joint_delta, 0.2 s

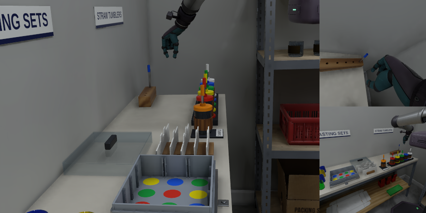R joints -3 96 -79 79 123 52 -53, 589 -367 196, -1 1 -100, 81 -59 -1, 15, tips 15 25 125, 15 69 125, 6 43 73, -10 40 66, -22 39 60. Torso joints 899. Base. Camera 373 1251 385, 16 -95 -25, -99 -16 -5

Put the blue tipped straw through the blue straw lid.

R564511478326422455632500t500500500i500500500m500500500r500500500l500500500 T499 B500500500
